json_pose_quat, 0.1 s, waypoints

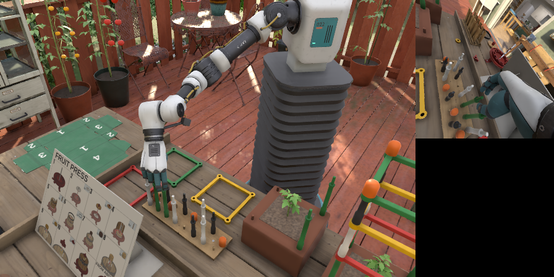R 472 -628 175, 1 1 -100, 100 -1 1, 27, tips 15 26 125, 24 68 126, 6 68 125, -10 40 66, -21 39 59. Base. Camera 1189 -558 869, -80 8 -59, 10 99 0
{"arm": {"position": [0.472, -0.628, 0.175], "rotation": [0.001, 0.710, 0.704, 0.004], "gripper": 0.027, "thumb": [0.015, 0.026, 0.125], "index": [0.024, 0.068, 0.126], "middle": [0.006, 0.068, 0.125], "ring": [-0.010, 0.040, 0.066], "little": [-0.021, 0.039, 0.059]}, "base": [0.000, 0.000, 0.000]}

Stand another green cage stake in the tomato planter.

{"arm": {"position": [0.472, -0.628, 0.138], "rotation": [0.001, 0.710, 0.704, 0.003], "gripper": 0.028, "ring": [-0.010, 0.040, 0.065]}, "base": [0.000, 0.000, 0.001]}
